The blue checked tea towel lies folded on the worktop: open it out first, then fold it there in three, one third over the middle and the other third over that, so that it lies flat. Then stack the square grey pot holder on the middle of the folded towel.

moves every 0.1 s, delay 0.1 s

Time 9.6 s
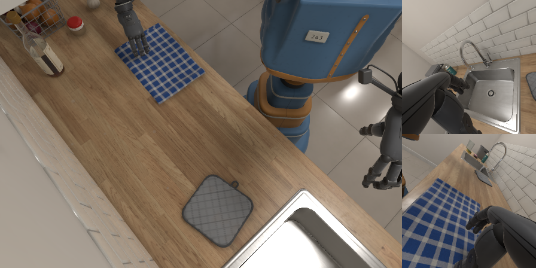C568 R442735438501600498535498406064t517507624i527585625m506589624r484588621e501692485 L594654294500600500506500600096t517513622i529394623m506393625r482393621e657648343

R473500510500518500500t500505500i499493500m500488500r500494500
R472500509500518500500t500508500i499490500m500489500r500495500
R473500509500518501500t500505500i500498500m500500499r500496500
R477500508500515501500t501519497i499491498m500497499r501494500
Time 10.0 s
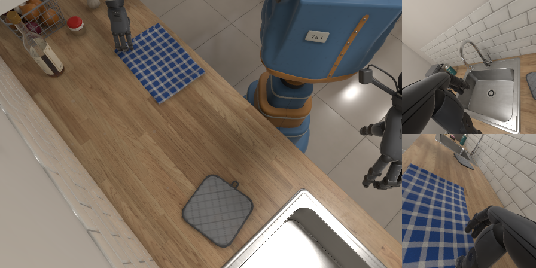C568 R429736442501600498508498400045t517515624i526577625m506576624r485578621e497692482 L594653295500600500506500600096t517513622i529394623m506393625r482393621e657648343

R484500507500511501500t500501500i500495500m500496500r500496500
R492499504500506501500t500502500m500496501r500495500
R498498502t499498501i500499501m500496501
Rt501512498i500494499m500498500r500498500
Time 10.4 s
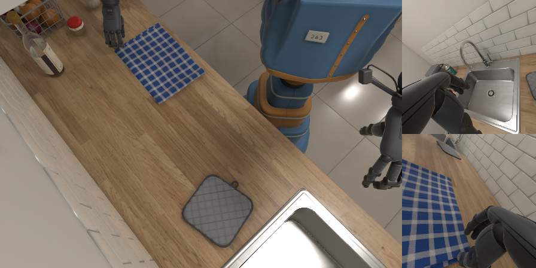C568 R423736444500600498494498400035t517521623i526572625m506573625r485572621e495691481 L594653295500600500506500600096t517513622i529394623m506393625r482393621e657648343

Rt500501500i500499500m500498500
R502500500i500501500
R503507497
R504514493
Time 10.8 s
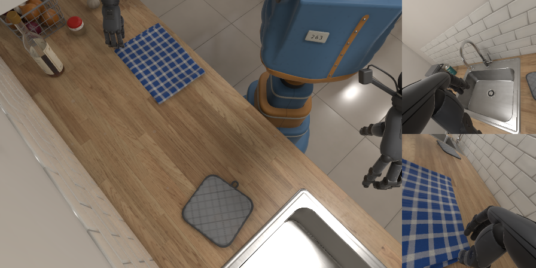C568 R423737444500600498494498400030t517524623i526570625m506571625r485571621e495691481 L594654295500600500506500600096t517513622i529394623m506393625r482393621e657648343

R504516491
R504515492500500500500
R504513496
R503510500
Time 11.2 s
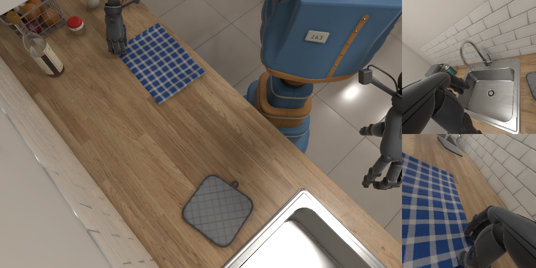C568 R424744440500600498494498400031t517523623i526571625m506571625r485571621e496695479 L594654294500600500506500600096t517513622i529394623m506393625r482393621e657648343

hold
R501503502t500502500i500497500m500497500r500497500
Rt501506499m500498499r501494500
Rt502517496i499490497m500495498
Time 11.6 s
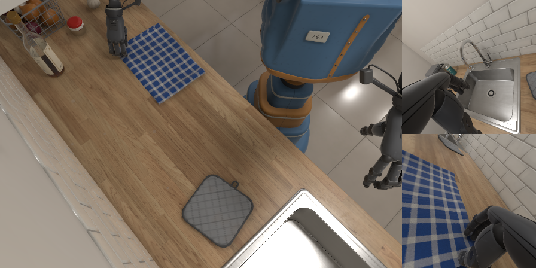C568 R425745440500600499494499400030t517523623i526569625m506569625r485569621e496696478 L594654295500600500506500600096t517513622i529394623m506393625r482393621e657648343

R501503501t503528492i499485496m500493498r500496500
Rt503528490i499485495m500492498
Rt503524489i499486495m500491497r500497500
Rt502514494i499490497m500493499r500496500
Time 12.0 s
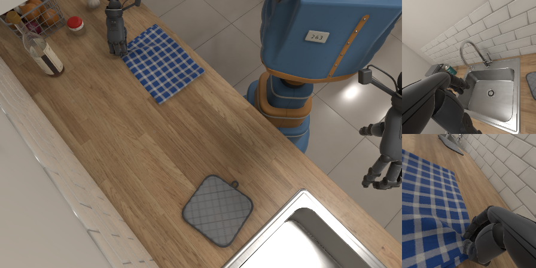C568 R424746440500600498494498400000t518544618i525558622m506563622r486564621e496696478 L594654294500600500506500600096t517513622i529394623m506393625r482393621e657648343

Rt502517492i499487496m500492498r500496500
Rm500492498r500496500
Rt503523488i499482493m500489496r500496500
Rt503524487i498481492m500488496
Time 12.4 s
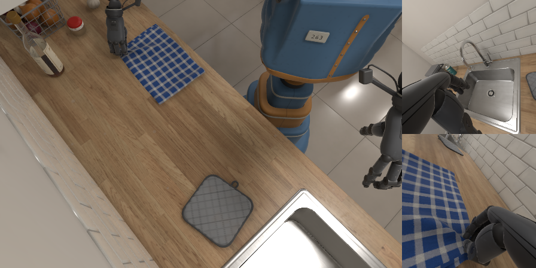C568 R424746440500600498494498400000t518544619i525558623m506562623r486559621e496696478 L594653295500600500506500600096t517513622i529394623m506393625r482393621e657648343

Rt503525487r500497500
Rt503526486i498480492m500488496
Ri498479491m500487495r500498500
Rt504527485r500498500
Ri498478490
Rm500486494
Rr500499500
R502496502t504528484
R502487501
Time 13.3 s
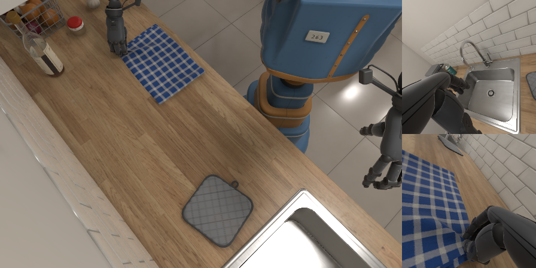C568 R424745440500600498494498400000t519544620i525558624m506561624r487555621e496696478 L594654294500600500506500600096t517513622i529394623m506393625r482393621e657648343

R506476495500498500500r500499500
R513469487499494500500
R518465480498491500500
R521462475498489500500
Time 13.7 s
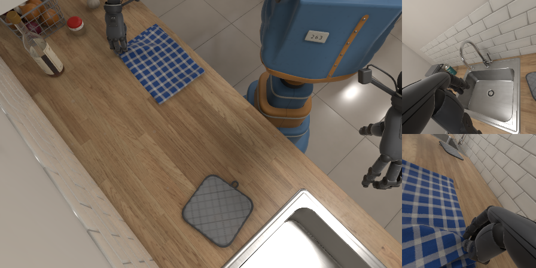C568 R427737437500600498498498400000t519544620i525559624m506560624r487554621e497694480 L594653295500600500506500600096t517513622i529394623m506393625r482393621e657648343

R523462472497488499500m500486494
R525465470497488499500i498477489e494492500
R527469468498487499500
R529474465498485500500t504529484
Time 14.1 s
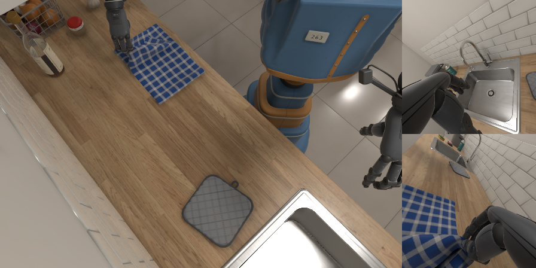C568 R436722424501600494515494401000t519544620i525559624m506560625r487553621e496691481 L594654294500600500506500600096t517513622i529394623m506393625r482393621e657648343

R531480463498484500500r500499500
R533484462499484499500i498476489
R533487462500484499500t504529483m500485493
R533488461499484499500
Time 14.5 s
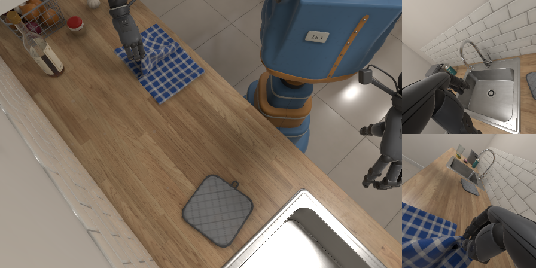C568 R450713408503600493538493408000t519545620i525559624m506560625r487553621e491690478 L594654294500600500506500600096t517513622i529394623m506393625r482393621e657648343

R533490461499485499500
R534492461499485500500e483493481
R535495461499484500500e482491479
R535498462499484500500e482491476
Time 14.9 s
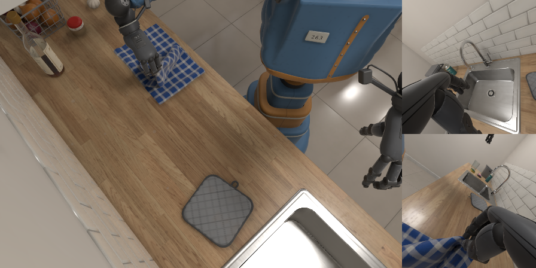C568 R464709390505600494558492419000t519544620i525559625m506560625r487553621e485688470 L594654294500600500506500600096t517513622i529394623m506393625r482393621e657648343

R534502461499484500500e481489472
R534505461500484500500
R534508462500484500500
R534510462499484500500
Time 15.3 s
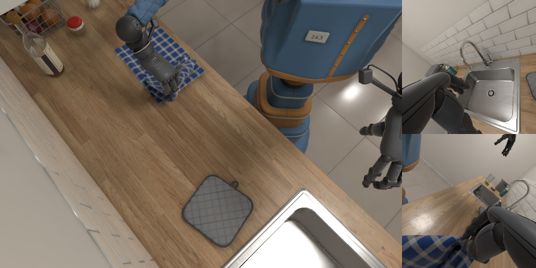C568 R479711373506600496576493436000t519544620i525560625m506559625r487553621e476683458 L594653295500600500506500600096t517513622i529394623m506393625r482393621e657648343

R534512462499484500500
R534513463499484500500e481458454
R531514466499485500500
R527516471500487500500
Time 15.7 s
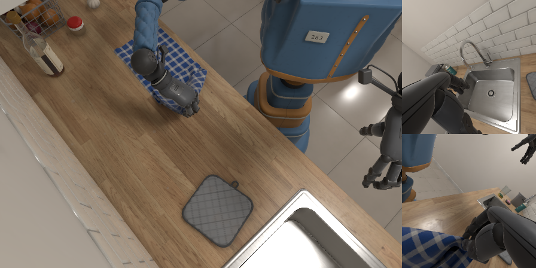C568 R493716356507600497590493457000t520544620i525560625m506559625r487553621e468670440 L594654294500600500506500600096t517513622i529394623m506393625r482393621e657648343

R522516474499489501500
R519518477499491501500
R519520479499491501500
R519522481499491501500
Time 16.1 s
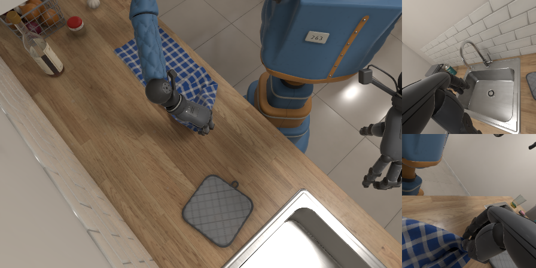C568 R503724344506600500596494473000t520544620i525560625m506559625r487552621e468645416 L594654294500600500506500600096t517513622i529394623m506393625r482393621e657648343

R518523482499491501500
R518523482499491501500
R517521484499492501500e519502460
R514516488499494501500e520497464
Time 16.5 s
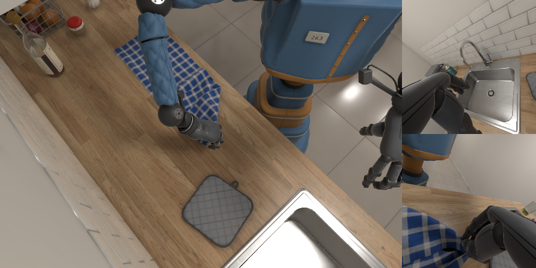C568 R511735336505600500599496487000t520544620i525560625m506559625r487552621e474644396 L594654294500600500506500600096t517513622i529394623m506393625r482393621e657648343

R509508493499496501500e516496474
hold
R501499501
hold
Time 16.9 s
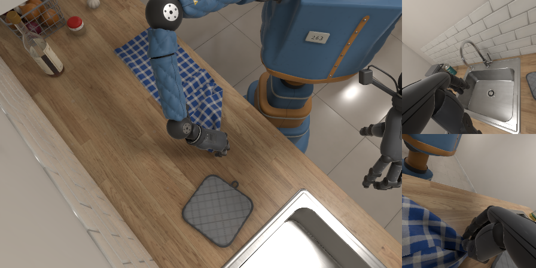C568 R515740332504600500600496494000t520544620i525560625m506559625r487552621e480642386 L594654294500600500506500600096t517513622i529394623m506393625r482393621e657648343

hold
hold
hold
Rt501522489i498480492m500490496r500502500
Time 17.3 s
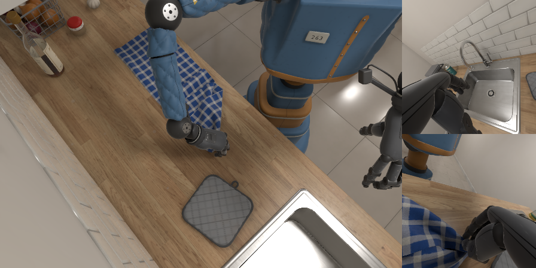C568 R515740332504600499600496493000t520544620i525560625m506559625r487552621e480642386 L594654294500600500506500600096t517513622i529394623m506393625r482393621e657648343

Rt499504498i499492497m500497498r499506500
Rt497489503i500501500m500503500r499508499
Rt497486503i500503500m500504500r499508500
Rt497485503i500505500m500504500
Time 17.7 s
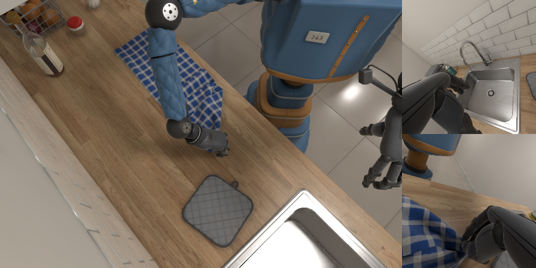C568 R515740332504600499600496493004t518539622i525559624m506560624r486559621e480642386 L594654294500600500506500600096t517513622i529394623m506393625r482393621e657648343

Rt499494501i500503500m500502500
Rt500499500r500501500
Rt500499500i500502500m500502500r500502500
Rt500494500i501507500m500507500r499508500
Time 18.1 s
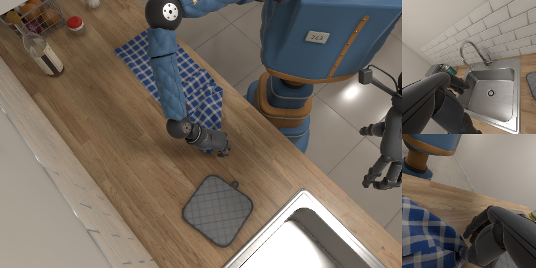C568 R515740332504600499600496493016t517530623i525563625m506563625r486563621e480642386 L594654294500600500506500600096t517513622i529394623m506393625r482393621e657648343

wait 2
Rr500501500
hold
R501497501t500498500i500501500m500501500r500501500
R501490500
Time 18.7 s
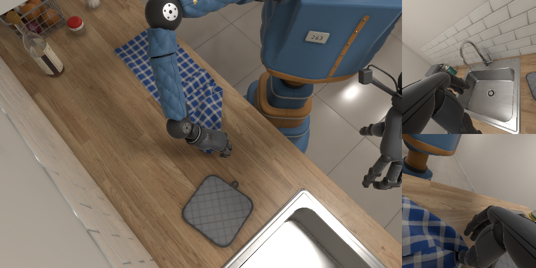C568 R515740332504600499600496493029t516524624i526570625m506570625r485570621e480642386 L594654294500600500506500600096t517513622i529394623m506393625r482393621e657648343

R501481501t500498500i500502500m500502500r500502500e497495506
R500471507t500498500e492491516
R498467516t500499500
R495481529
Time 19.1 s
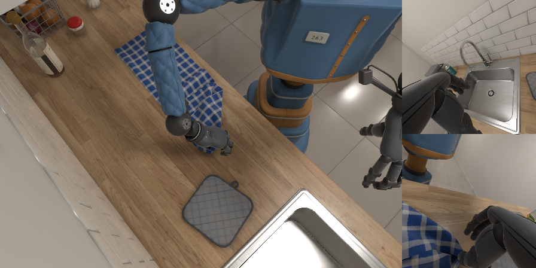C568 R515733333504600499600496493033t516522623i526572625m506572625r485572621e478640390 L594654294500600500506500600096t517513622i529394623m506393625r482393621e657648343

R493501540501500501500
R492512545i500499500e486506533
R492513545t500501500i500499500r500499500e487508535
R493513543m500499500e488511537
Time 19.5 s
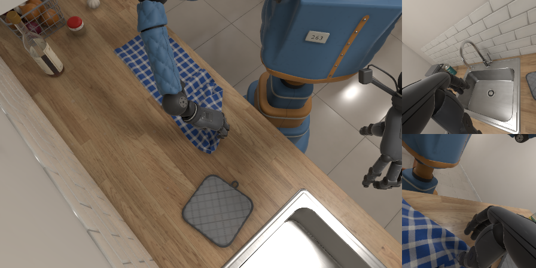C568 R511731348503600500600497493034t516522623i526572625m506572625r485572621e471639405 L594654295500600500506500600096t517513622i529394623m506393625r482393621e657648343

R494511539500500501500e491514533
R495509530
R497505521
R499502512
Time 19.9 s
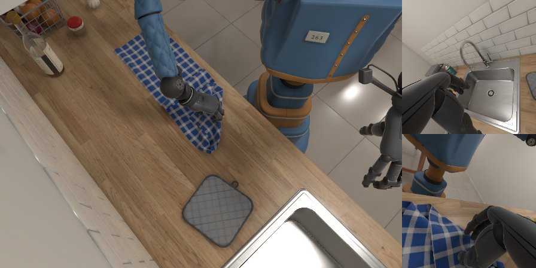C568 R508737364502600499600498493032t516523623i526571625m506571625r485571621e467644421 L594653295500600500506500600096t517513622i529394623m506393625r482393621e657648343

hold
hold
hold
hold
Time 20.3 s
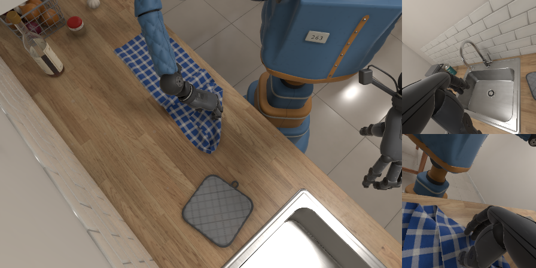C568 R508738366502600500600498493032t516523623i526571625m506571625r485571621e467644423 L594654294500600500506500600096t517513622i529394623m506393625r482393621e657648343

hold
hold
R500498502
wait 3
R494504499
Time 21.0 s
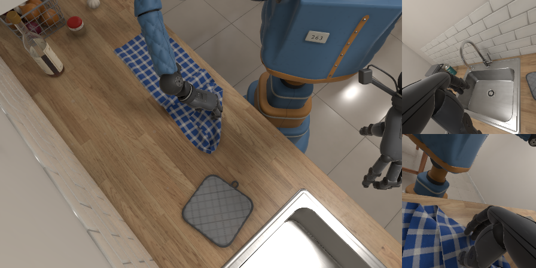C568 R508738366502600500600498493032t516523623i526571625m506571625r485571621e467644423 L594654295500600500506500600096t517513622i529394623m506393625r482393621e657648343

R487510496
R484513495
R485512495
R491510498
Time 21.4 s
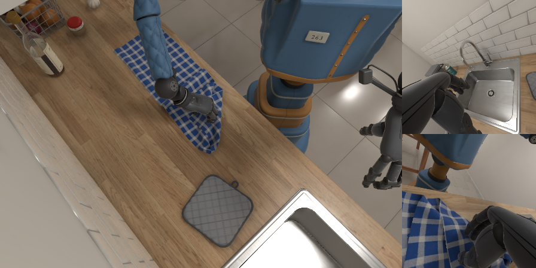C568 R503742364502600500600498493032t516523623i526571625m506571625r485571621e466649422 L594654294500600500506500600096t517513622i529394623m506393625r482393621e657648343

R498508500
R501505501
hold
Rr500496500
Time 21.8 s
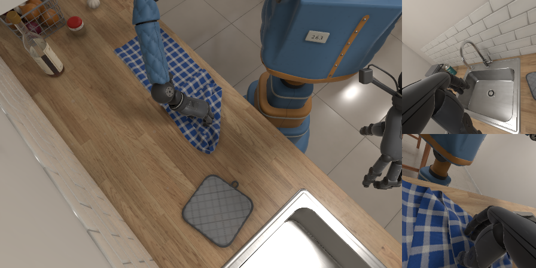C568 R500745363502600500600498493032t517522623i526571625m506571625r485571621e467649419 L594653295500600500506500600096t517513622i529394623m506393625r482393621e657648343

Rt501512498i499493499m500496499r501494500
Rt502525493i499486497m500493498
R501502503t503533488i498481494m500490497r500497500
Rt504531486i499481493m500489497r500496500
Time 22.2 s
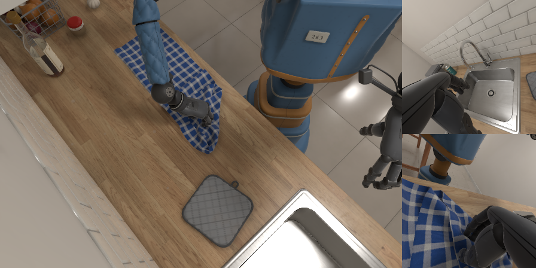C568 R500746363502600500600498493017t518532622i525565624m506567623r486566621e467649418 L594654294500600500506500600096t517513622i529394623m506393625r482393621e657648343

Rt502517493i499488496r500496500
Rt501512495i499489497m500494499r500495500
Rt501507498i499491498m500495499r500496500
Rt500505499i499492498m500495499r500496500
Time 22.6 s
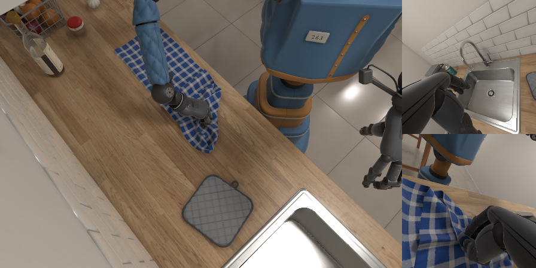C568 R500746363502600500600498493000t518545618i525560623m506562623r486562621e467649418 L594653295500600500506500600096t517513622i529394623m506393625r482393621e657648343

Rt500503500i499493499r500496500
Rt501507498i499492498m500495499
Rt503520490i499485494m500491497r500497499
Rt504527485i498481491m500489496
Rt504528484m500489496
Ri498480491r500498500
Rt504528484m500488495
Ri498479491r500498500
Rt504529484r500498500
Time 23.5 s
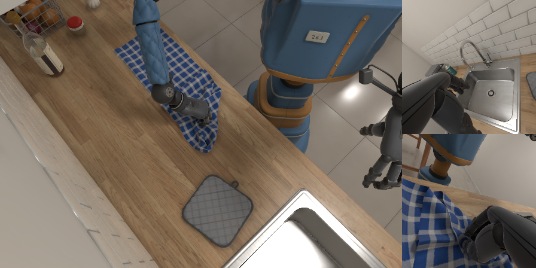C568 R501746363502600499600498493000t518543620i524558624m506559624r487555621e467649418 L594654295500600500506500600096t517513622i529394623m506393625r482393621e657648343

Rm500487495
R500499503i498478490r500498500
R501491502t504530483r500498499
R504481502m500486494r500498499
R513472499t505531482i498477489r500498500e500495509
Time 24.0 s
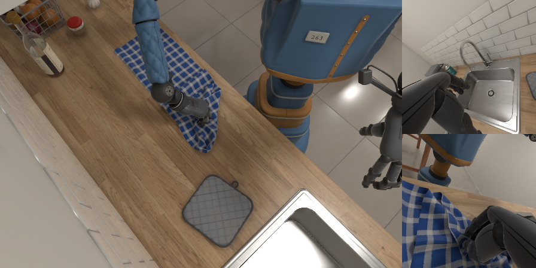C568 R500743363502600500600498493000t518543621i524558624m506559624r487553621e467650420 L594654294500600500506500600096t517513622i529394623m506393625r482393621e657648343

R523468497e501488501
R533468494500500499500e503481490
R541472492
R546485491
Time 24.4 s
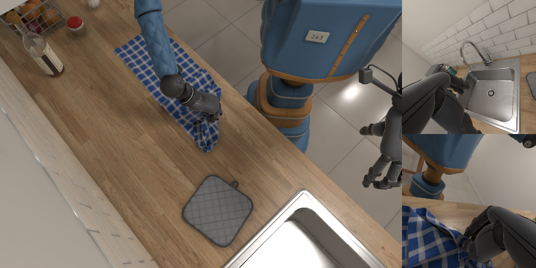C568 R511731360503600500600497493000t518543621i524558624m506558625r487552621e467645421 L594654295500600500506500600096t517513622i529394623m506393625r482393621e657648343

R548499492
R545510494
R540515494e514495459
R534518495e515501461
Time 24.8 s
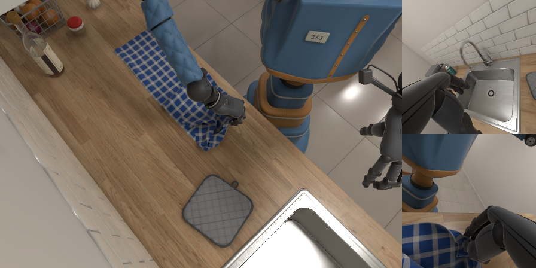C568 R531732357503600500600497493000t518543621i524558624m506558625r487552621e471638407 L594654294500600500506500600096t517513622i529394623m506393625r482393621e657648343

R529519497e514507466
R523518498e511510474
R517514499e508510482
R509507500e503507492
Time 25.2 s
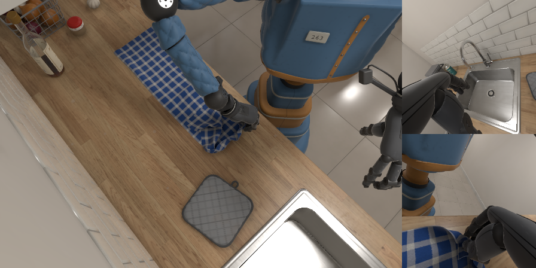C568 R542740355503600500600497493000t518543621i524558624m506558625r487552621e477639392 L594654294500600500506500600096t517513622i529394623m506393625r482393621e657648343

Re502503496
hold
hold
hold
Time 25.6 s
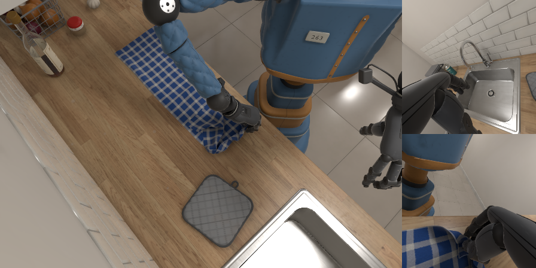C568 R543742355503600500600497493000t518543621i524558624m506558625r487552621e478640389 L594653295500600500506500600096t517513622i529394623m506393625r482393621e657648343

hold
R501498500
R501499500
hold
hold
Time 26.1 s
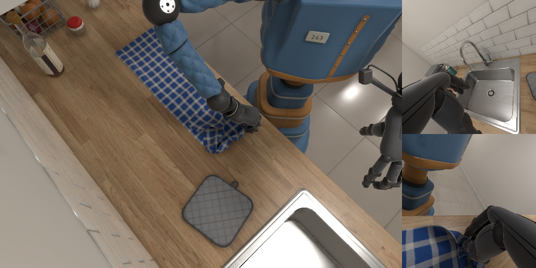C568 R543742354503600500600497493000t518543621i524558624m506558625r487552621e478640389 L594654294500600500506500600096t517513622i529394623m506393625r482393621e657648343

hold
R498499501t504528485i498479491m500488495r500501500
R494500501t501514494i499488495m500493497r500504500
R493501502t499492501i500503499m500505499r499508499
R494502502t499491503i500502500m500502500r499507500
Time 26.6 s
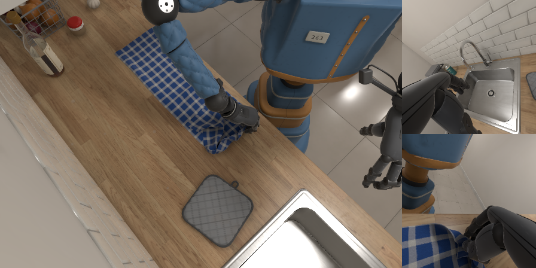C568 R542742354503600500600497493000t518543621i524558624m506558625r487554621e478641390 L594654294500600500506500600096t517513622i529394623m506393625r482393621e657648343

R497502501t499483503i501509501m500508500r499510500
R500502501t500491502i500505501m500503501r500505500
R502502501t500491500i501508500m500507500r499508500
R503502501t500490500i501510500m500510500r499511500
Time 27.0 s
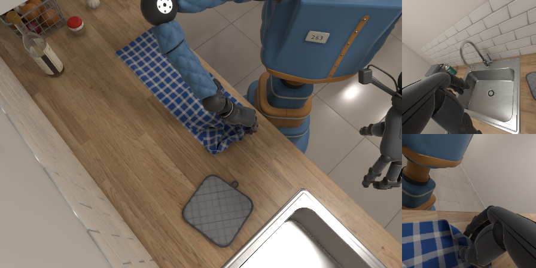C568 R540744355503600500600497493019t517529624i525564625m506565625r486564621e477642391 L594654294500600500506500600096t517513622i529394623m506393625r482393621e657648343

R509502501500500501500t500485500i501515500m500515500r499515500
R517502500i501511500
R524501500500500501500
R527499500t500498500
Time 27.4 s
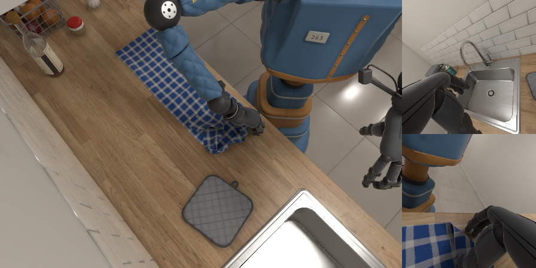C568 R545745354502600500600498493048t517515624i526579625m506579625r485579621e479642387 L594654295500600500506500600096t517513622i529394623m506393625r482393621e657648343

R527498500e521493475
R527498499e524492474
R527498499e524493476
R526497500t500502500m500499500r500498500e523493479
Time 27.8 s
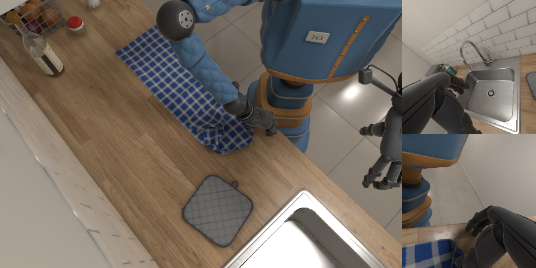C568 R557745353502600500600498493050t517513624i527580625m506580625r484580621e488639377 L594654294500600500506500600096t517513622i529394623m506393625r482393621e657648343

R521487500500501500500t500501500i500499500r500499500e515488489
R514476500500504500500t500502500i500497500m500497500r500498500
R505467500500507500500t500505500m500498500r500495500
R495465501500509500500t500502500m500498500r500498500
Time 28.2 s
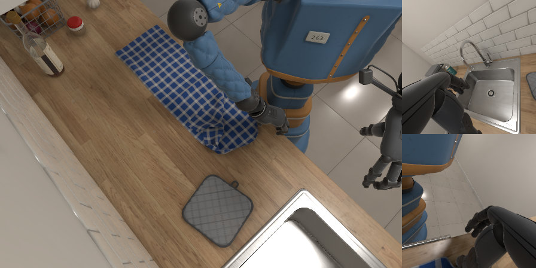C568 R564738353502600500599498489047t517515624i526578625m506578625r485578621e495633372 L594654294500600500506500600096t517513622i529394623m506393625r482393621e657648343

R485472500500513500500t500504500i500498500m500498500r500496500
R478483499500517500500t500508498i500495499m500496499r500496500
R472489499500518499500t500501500i500499500m500499500r500501500
R469491499500518499500i500499500m500499500r500501500
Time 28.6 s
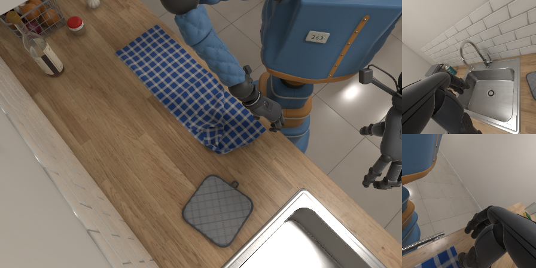C568 R556728352502600499595498468036t517522623i526574624m506575624r485573621e491622381 L594654295500600500506500600096t517513622i529394623m506393625r482393621e657648343

R468492499500518500500
R469492499500518501500t500499500i500499500m500499500
R469492499500518501500m500499500
R469493499499518500500t500501500i500498500m500498500r500499500e494491522
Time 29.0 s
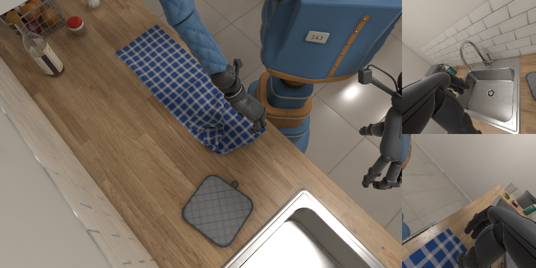C568 R542725351503600499582497443039t517519624i526574624m506575625r485575621e484619394 L594654295500600500506500600096t517513622i529394623m506393625r482393621e657648343

R469495500499518500500t500504500i500499500m500499500
R467496501500520500500t500502500i500499500m500499500r500498500
R470498503500519500500t500503500i500499500m500499500
R473502503500518500500t500507499i500496500m500497500
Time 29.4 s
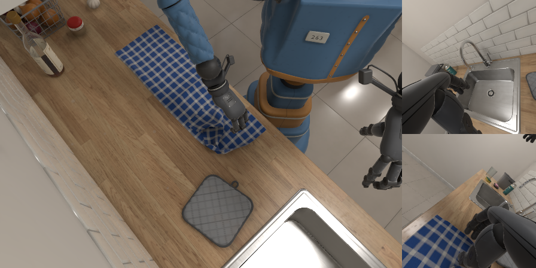C568 R528724351503600497564496423035t517522624i526573624m506573625r485573621e481615404 L594654295500600500506500600096t517513622i529394623m506393625r482393621e657648343

R475504503501518501500t500501500i500500501m500499500
R476506504501518501500t500498500i500501500
R477507505500518501500i500501500
R477509506500518501500i500499500r500499500
